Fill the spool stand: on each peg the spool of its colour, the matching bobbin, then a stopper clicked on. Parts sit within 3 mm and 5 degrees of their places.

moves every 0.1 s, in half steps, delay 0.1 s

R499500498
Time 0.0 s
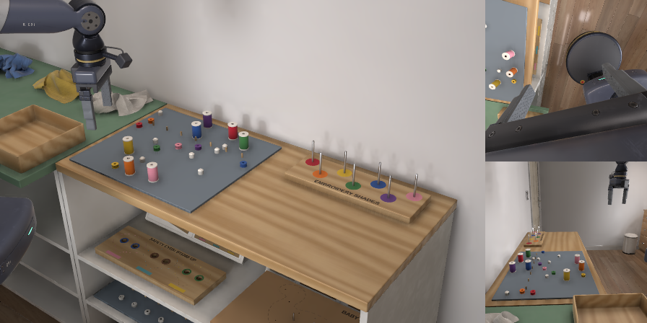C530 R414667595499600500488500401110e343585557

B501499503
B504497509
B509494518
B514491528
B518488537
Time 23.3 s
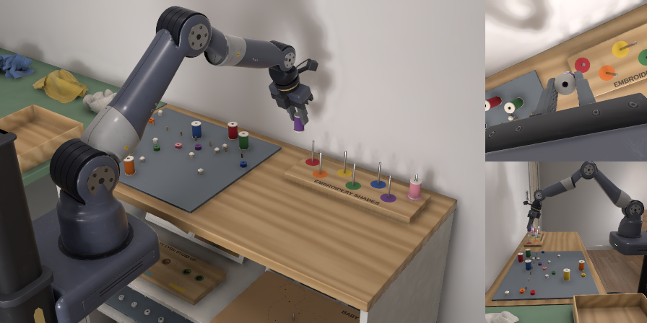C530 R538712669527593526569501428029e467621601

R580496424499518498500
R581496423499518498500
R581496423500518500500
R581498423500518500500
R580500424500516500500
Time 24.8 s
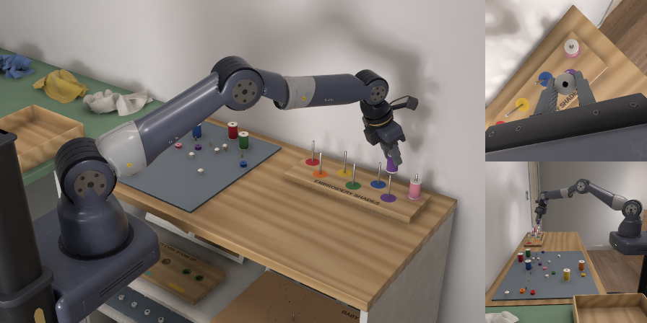C530 R589716622534593514537500407029e493643582

R499500498
hold
hold
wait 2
R496498501
R494498502
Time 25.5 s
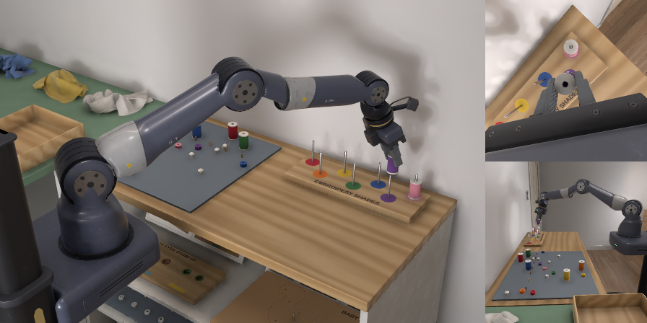C530 R589716622534593514537500407029e493643583

hold
hold
hold
R499504498
R497512497
R497514497
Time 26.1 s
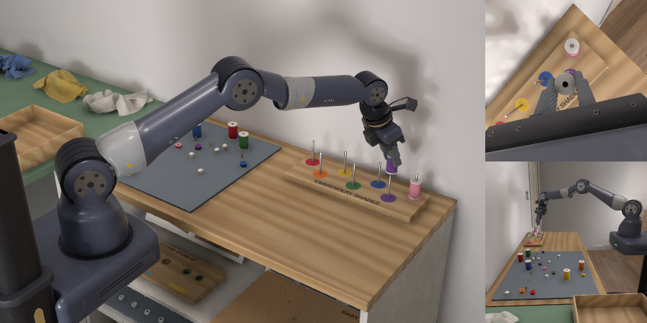C530 R589717622534593514537500407029e493643583

R497512497
R497512500
R497516500
R497524500
R499534498
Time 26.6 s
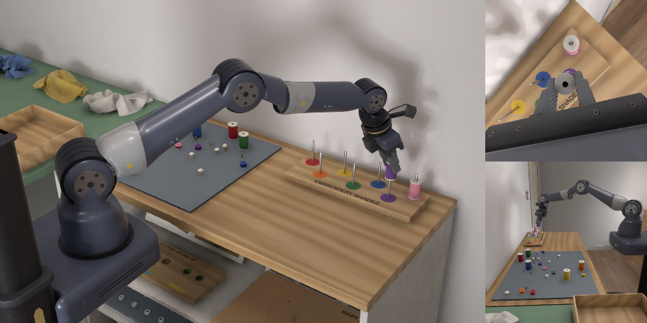C530 R589722622534593514537500407029e493645583

R499544498
R499548498
R499542498
R499534498
R497524500
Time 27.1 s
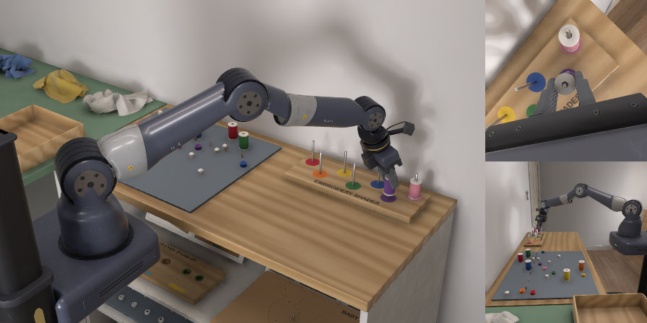C530 R589733622534593514537500407029e495650584

R497514500
R497506500
R499500498
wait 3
R499498498500500500512
hold
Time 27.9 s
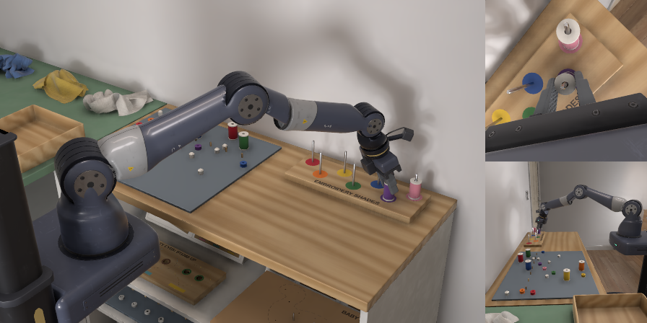C530 R589736622534593514537500407029e496652584

hold
hold
hold
R497492500
R497484500
R499468498
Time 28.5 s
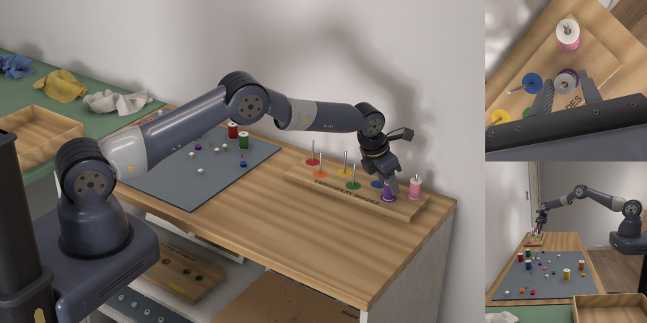C530 R589736622534593514537500407041e496652584

R497452500
R488440508502498499500
R472438519502494499500
R449450536500490500500
R429466553500486500500
